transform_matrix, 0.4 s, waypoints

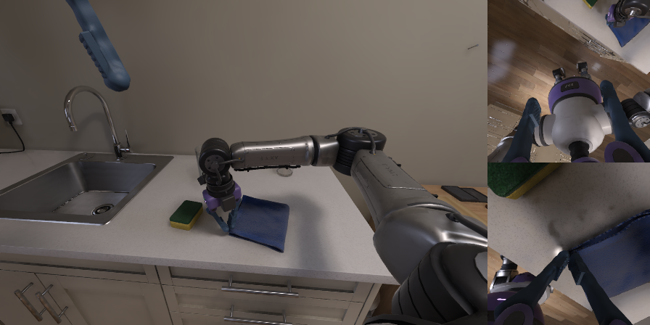R 446 -285 38, -2 -10 -99, -21 -97 11, 1. L 307 -32 416, 0 0 -100, 0 -100 0, 100. Camera 111 -59 421, 69 -58 -44, -64 -77 0
right matrix: 0.978 -0.209 -0.023 0.446 -0.210 -0.972 -0.102 -0.285 -0.001 0.105 -0.994 0.038; gripper: 0.001
left matrix: 1.000 0.001 0.000 0.307 0.001 -1.000 -0.003 -0.032 0.000 0.003 -1.000 0.416; gripper: 0.100

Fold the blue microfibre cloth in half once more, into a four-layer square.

right matrix: 0.978 -0.209 -0.022 0.447 -0.210 -0.972 -0.101 -0.282 0.000 0.104 -0.995 0.038; gripper: 0.024
